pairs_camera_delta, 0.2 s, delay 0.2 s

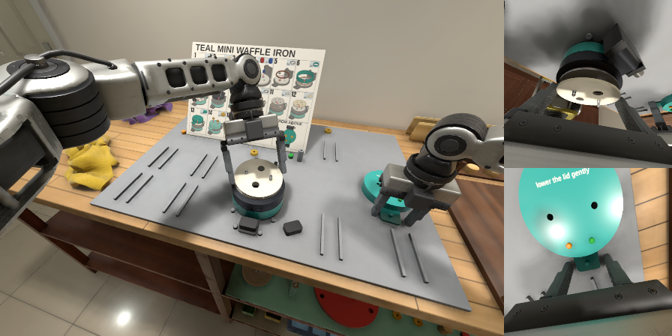R 318 107 451, 0 74 67, 92 26 -29, 58. L 13 11 445, 16 96 21, 97 -19 16, 107. Base. Head 1 42. Camera 404, 0 -74 -67

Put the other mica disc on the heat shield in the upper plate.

R: position x=+0 y=+0 z=+0 | L: position x=+0 y=-1 z=+1 rotation rx=+0.0 ry=-0.4 rz=-0.4 grip=+3 | base forward=+0 left=+0 turn_left=+0.0
